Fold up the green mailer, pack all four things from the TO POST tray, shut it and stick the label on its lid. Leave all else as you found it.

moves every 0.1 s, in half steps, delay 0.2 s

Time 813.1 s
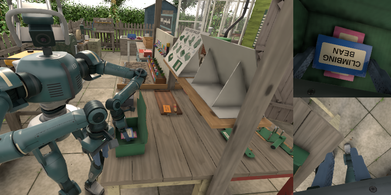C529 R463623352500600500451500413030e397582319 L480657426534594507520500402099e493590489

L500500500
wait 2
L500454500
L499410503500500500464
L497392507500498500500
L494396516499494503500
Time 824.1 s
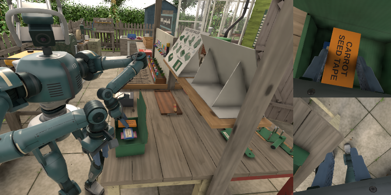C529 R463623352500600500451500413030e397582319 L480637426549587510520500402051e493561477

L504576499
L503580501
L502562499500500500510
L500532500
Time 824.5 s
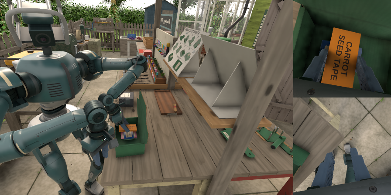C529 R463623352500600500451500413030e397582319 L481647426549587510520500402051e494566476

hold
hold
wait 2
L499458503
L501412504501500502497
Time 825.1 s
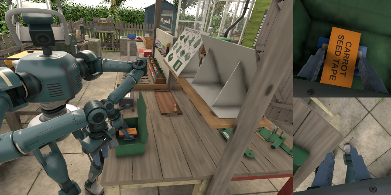C529 R463623352500600500451500413030e397582319 L481653425549586510520500402061e494571474

L500388514498496504500
L495396532497488509497
L492402549497482517500e492444581
L493408561497476521497e487452594
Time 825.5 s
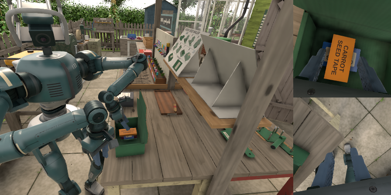C529 R462623352500600500451500413030e397582319 L481636428547588510522500402055e493559483

L496412568497474521500
L502416574497472521497
L510420575499470520500
L517424578501468519497
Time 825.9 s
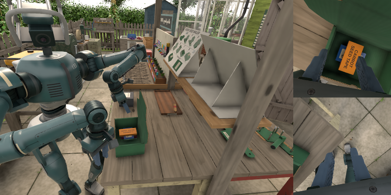C529 R462624352500600500451500413030e397582319 L479618439533593513536501407052e491553499

L531432581501466516500
L542440583502464513497
L557458582504464509500e468514566
L570474581506462505497e473516552
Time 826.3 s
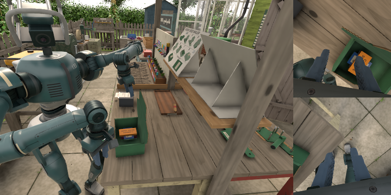C529 R463623352500600500451500413030e397582319 L482602455517597518555506417046e484552520

L581496576509462499500e481522540
L586516572511464495497e488524528
L586534565512466489500e492524520
L585548561513468487497e494522516
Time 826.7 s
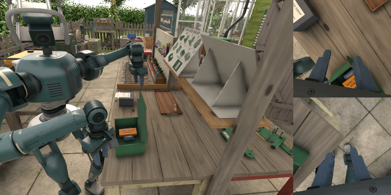C529 R463623352500600500451500413030e397582319 L495596472507597523575511435040e478556532

L580562557513470484500
L575570553514470481500
L568580550515470480500
L563586549514472478500
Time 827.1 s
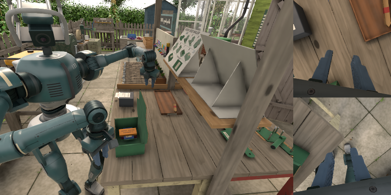C529 R463624352500600500451500413030e397582319 L512605486507594533589509455034e476561535

L554590550516474477500
L547592550516474477500
L545594544515476480500e519518478
L549592537513480484500e523516470
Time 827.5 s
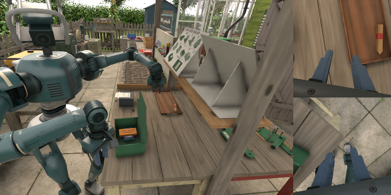C529 R463623352500600500451500413030e397582319 L525622497512589545597500475034e478566535

L563586525508488490500e529520458
L575576514e533520449
L581560508501500497500
L578546505
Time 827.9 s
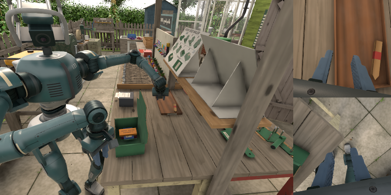C529 R463624352500600500451500413030e397582319 L535641505513583555599491490034e482570529

L575536504
L570526503
L563518503
L556514503
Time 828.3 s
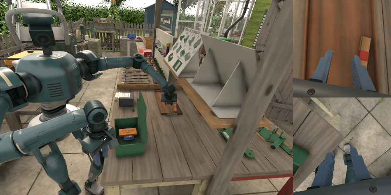C529 R463623352500600500451500413030e397582319 L552651507514582555599490490034e489575517

L534508501
hold
hold
hold
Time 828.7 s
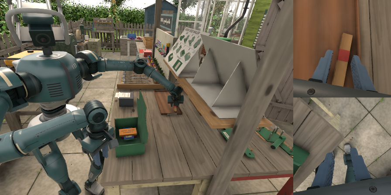C529 R463623352500600500451500413030e397582319 L562654508514582555599490490034e492579507

L498510501
L498518501
L498520501
L499514498500500500480
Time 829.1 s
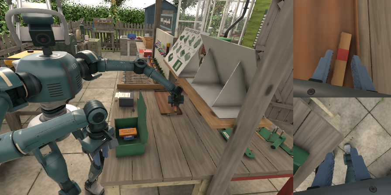C529 R463623352500600500451500413030e397582319 L563655508514582555599490490034e492580507

L499508498
L500506500
hold
hold
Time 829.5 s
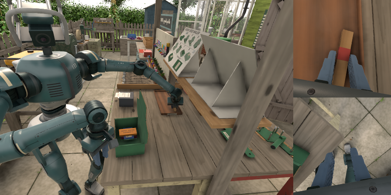C529 R463623352500600500451500413030e397582319 L562658508514582555599490490020e492581506

hold
L500488500500500500492
L500474500
L496470501
L487478499
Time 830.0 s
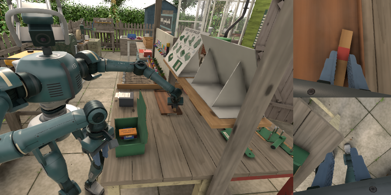C529 R463624352500600500451500413030e397582319 L562657508514582555599490490020e492581506

L462486497
L435488494
L415476493
L408460493
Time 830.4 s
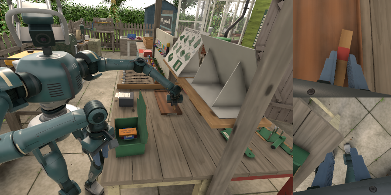C529 R463624352500600500451500413030e397582319 L559652508515582555599490490019e491577511

L408446493
L413434489499500503500
L429426478495504506500
L446420467488508511500
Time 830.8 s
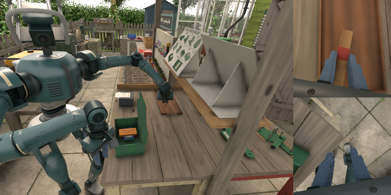C529 R463623352500600500451500413030e397582319 L540645506515582555599489489019e484571526

L458416453482510517500e485474517
L463414443479514519500e493472505
L459416441479518519500e496474501
L450422442480520516500
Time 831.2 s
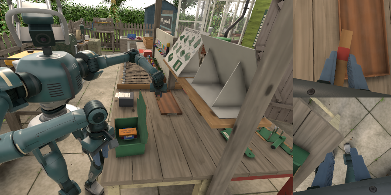C529 R463623352500600500451500413030e397582319 L528629499512587547599495485019e479567533

L442428443483520514500
L434434446485520510500
L428440445488522508500
L423446444490522507500
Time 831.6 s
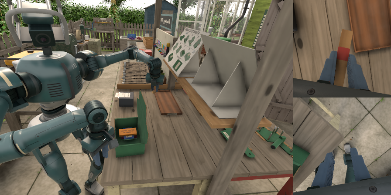C529 R463623352500600500451500413030e397582319 L518612486507594532596503471019e477562534

L419454442492524506500
L416460441494526502500e506470481
L415470439496528501500e510464472
L414478435496530498500
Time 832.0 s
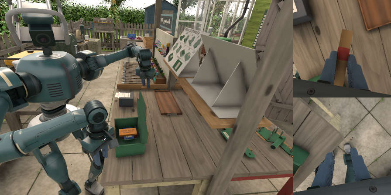C529 R463623352500600500451500413030e397582319 L502601474508597524589504455019e478559533

L418492430496530498500
L423504427498532497500
L433518420499534496500
L442532416500536493500e525468403
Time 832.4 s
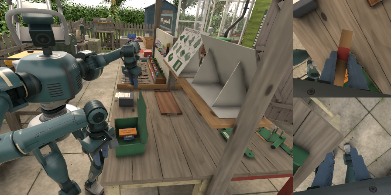C529 R463623352500600500451500413030e397582319 L485596461514597519578501437019e481551525

L458546410499536491500e524476397
L475556410499534491500
L493564412499532491500
L507570415499530491500
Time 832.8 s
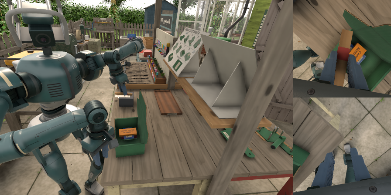C529 R463623352500600500451500413030e397582319 L473602443524596515559497420019e487545505

L518574417499528491500
L526574421496526491500
L536574425496524491500
L544574426496522491500e503538444
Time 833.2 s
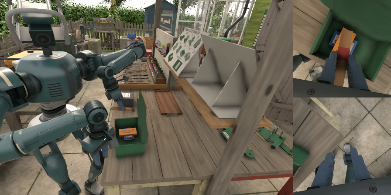C529 R463623352500600500451500413030e397582319 L474616426533594509540495409019e491549486

L547574427497520492500e502538450
L544570433495518493500e501538458
L529546458497512495500
hold
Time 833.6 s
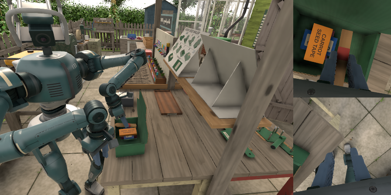C529 R463623352500600500451500413030e397582319 L482631410539592502525492403019e492557474

hold
L503500501
L503508501
L502536496
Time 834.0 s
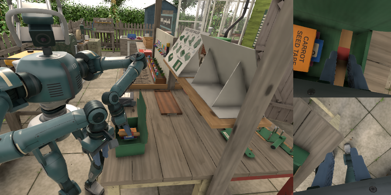C529 R463623352500600500451500413030e397582319 L486637405541591499519490402019e492560470

L500568493
L500584493
L501582497
L500566500
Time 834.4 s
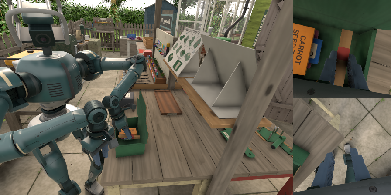C529 R463623352500600500451500413030e397582319 L486644405541591499519490402019e492565468

L498546501500500500510
L498524501
hold
hold
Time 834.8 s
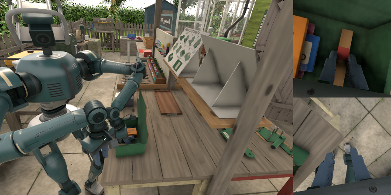C529 R462623352500600500451500413030e397582319 L486659404542591499519490402025e492574465

hold
hold
L500468500
L503436501
L502418499
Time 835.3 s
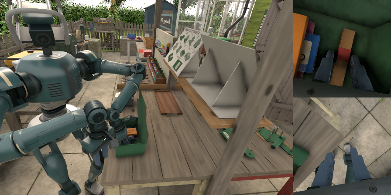C529 R463623352500600500451500413030e397582319 L486659404541591499519490402029e492574465

L500420500
L500422500
L500424507
L492432534
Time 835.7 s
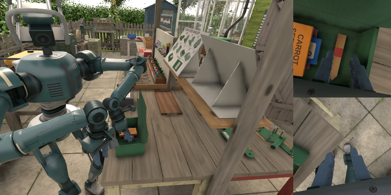C529 R463623352500600500451500413030e397582319 L486642404541591499519490402029e492565468

L482442563e502458559
L479448580e501460572
L480454577
L488472550
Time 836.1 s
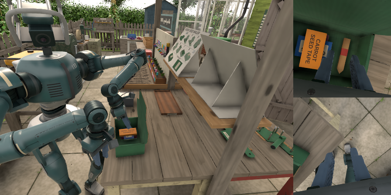C529 R463623352500600500451500413030e397582319 L483627415541591498519490402029e492554481

L495490518
hold
hold
L500502500 B500499501
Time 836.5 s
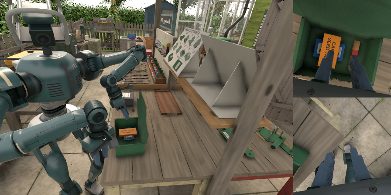C529 R463623352500600500451500413030e397582319 L481623422541591499519490402029e492552487

B499497506
B497494517
L500500500499500498500 B495489529
B493483541
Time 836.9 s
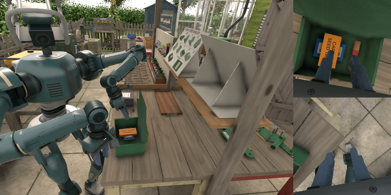C529 R464624353500600500453500412030e398582319 L481623423541591500522490403029e490552488

B492479551
B490475561
B489472569
B489470574
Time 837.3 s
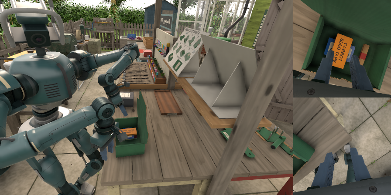C529 R469624360500600500466500406030e409582317 L476623432542591505535489407029e475552498

B489469577
B489468579
B488468580
B488469578
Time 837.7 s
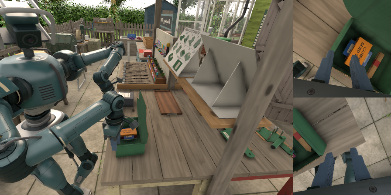C529 R474623371500600500485500401030e422582317 L467623443540591513553489416029e457552506

B489471573
B490473566
B491476559
B492480550
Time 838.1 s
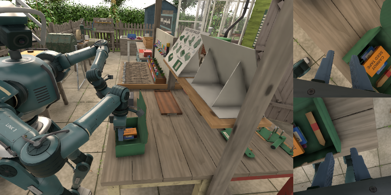C529 R477623385500600500507500400030e439582321 L454623454536591522570489429029e430552513

B494485539
B496490526
B498494514
hold
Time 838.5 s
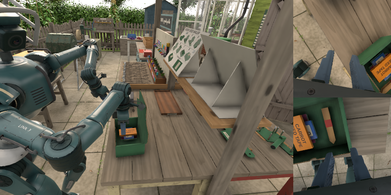C529 R478623394500600500521500402030e449582326 L446623459533591526579489440029e412552514

hold
L500500500
hold
hold
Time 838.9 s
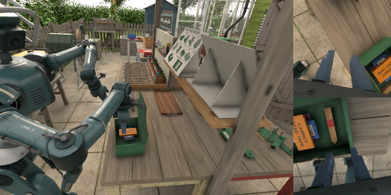C529 R478623395500600500522500402030e451582326 L445623459532591527580489441029e409552514

R499498477505512507510 L513498505488494503490
R497496456509526513500 L527496511474488508500
R497494446511532516500 L532494512468484510500
R497496446511530516500 L532494512468484510500
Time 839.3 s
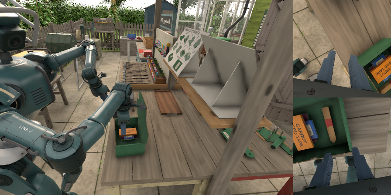C529 R478623392497600502516503401039e451582325 L447623460530593522582487444021e408553515

R499494445511530516500 L532494512470484509500
R497494446510532518500 L533494513470484509500
R498494448511532519500 L531494513469484511500
R498496448511532516500 L531494513469484511500
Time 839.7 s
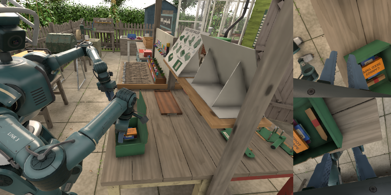C529 R477622380486598512493512401040e445584314 L453621462522598503589481458019e402557523

R497496446511530516500 L531496513470484509500
R497496446511530516500 L532494512470484509500
R500494451511532516500 L533494513470484509500
R506492459510532518500 L533494513470484509500
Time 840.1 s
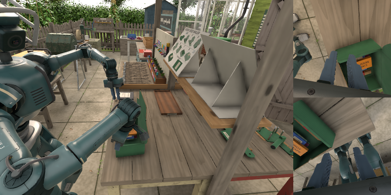C529 R477621369478594525469517407040e439584304 L460621465516597483594480473019e398562527

R517484479510530518500 L531496513468484510500
R529478497511530516500 L531496513468484510500
R537474511511530516500 L532496512470484509500
R540472516511530516500 L532496512470484509500
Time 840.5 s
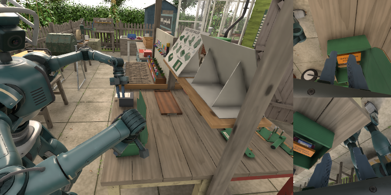C529 R479618362474589537446518418040e434584299 L467619468512592462598482489019e396567529

R542472519511530516500 L533494513468484510500
R542472519511532516500 L532494515469486511500
R542472519510532518500 L531494513471484510500
R543472517511532516500 L531496510470484509500
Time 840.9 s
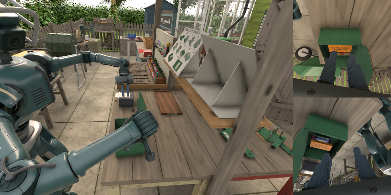C529 R488612366473582551427517434040e438584303 L473618471512582444599488504019e396572529

R541472518510532515500 L532496512468484510500e505520494
R541472518510532515500 L531496513470486509500
R542472519511530516500 L518496509482490505500
R542472519511530516500
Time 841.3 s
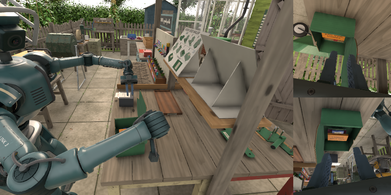C529 R496606370476574562412511453040e441583308 L480617474514568428599498517019e398577528

R542472519510532515500
R540472516510530515500 L499500498
R524484510507518510500
R509494503
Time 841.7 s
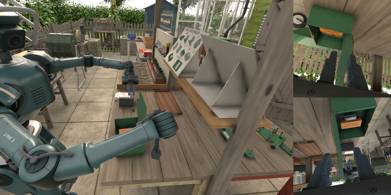C529 R505600374483566573403502475040e445582313 L481617475515564425598500520019e399579527

hold
hold
hold
R494502538 L534502489489500498500
R490502574 L565504478479500497500
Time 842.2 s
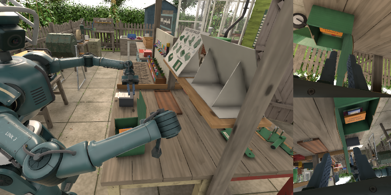C529 R508599374485564575402500480040e446581314 L481617474515564425598500520019e399579527

R488506593500500500500 L575508468475500495500
R488508588500502500482 L566504462475500495500
R483510589 L546500444478500496500
R483516589 L527500433481498496500
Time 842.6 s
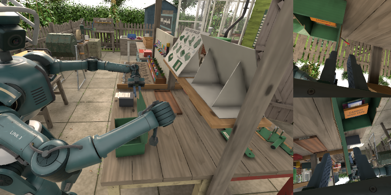C529 R506600389485565575402500480039e447582318 L494618470517553417598500520019e408583519

R484522586e513506530 L512502453489498498500
R485522581500500500478
R490514553 L500498500
R496508522 L498498501499500498505
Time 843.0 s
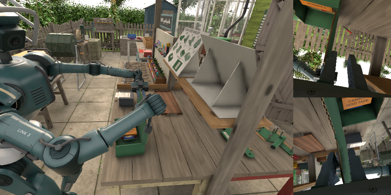C529 R502603407485565575402500481018e450584324 L499618459518542411598500520019e414588511

L489500498
L479500495500500500512
L475500493
L474500486500500500511
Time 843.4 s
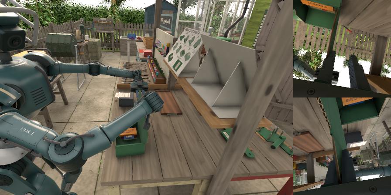C529 R501605412485565575402500480002e451585327 L497618459518542411598500520033e412589513

L476500475e486494519
R506504498502504499500 L480500463501502502504
L489500452
L496500445500502500494
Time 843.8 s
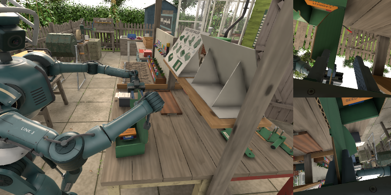C529 R500605412483565574402499478002e451585327 L493618456519542411598499521045e409589517

L501500441
L503500444498500501485
L506500452
L510500462500500500483
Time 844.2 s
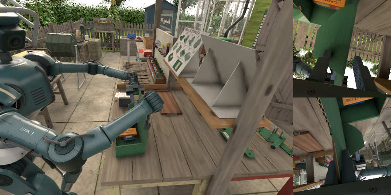C529 R501605412485565575402500480002e451585327 L492618445518542411598500520036e410588516

L513500477
L510500486500500500479
L508500494
L505500497
